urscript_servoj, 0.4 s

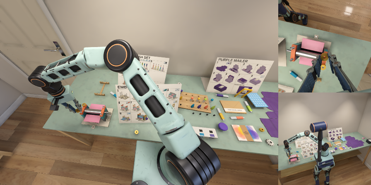R joints -38 62 57 74 -52 71 -111, 255 561 180, 1 0 -100, -47 88 0, 24. Torso joints 429. Base. Head 6 53. Camera -6 144 757, 60 6 -80, 11 -99 0
servoj([-0.6648, 1.0784, 0.9962, 1.2989, -0.9100, 1.2318, -1.9323])
rq_move(211)
set_torso([0.429])
set_base([0.000, 0.000, 0.0000])
set_head([0.1060, 0.9263])

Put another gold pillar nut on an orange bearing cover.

servoj([-0.6604, 1.0827, 0.9893, 1.3133, -0.9156, 1.2099, -1.9258])
rq_move(229)
